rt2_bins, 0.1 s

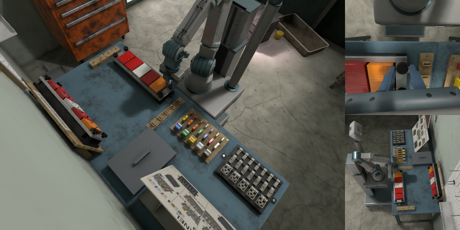R 276 -24 79, 0 0 -100, -11 99 0, 31. Base. Camera 713 376 873, -36 -30 -88, -71 70 5

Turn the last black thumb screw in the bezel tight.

0 128 128 128 128 128 172 182 128 128 128
